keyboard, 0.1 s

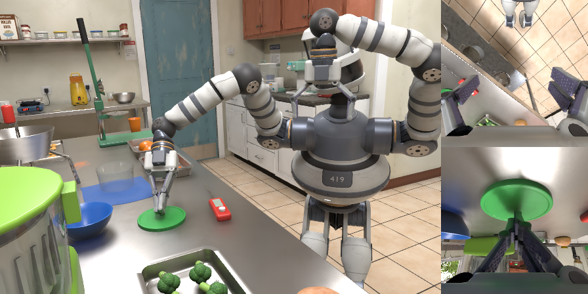R -170 350 736, 0 71 -71, 100 1 1, 0. L 252 168 829, 0 100 0, 93 0 -36, 120. Camera 386, -1 27 96, 100 5 0

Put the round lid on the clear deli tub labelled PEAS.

R> d11 s13
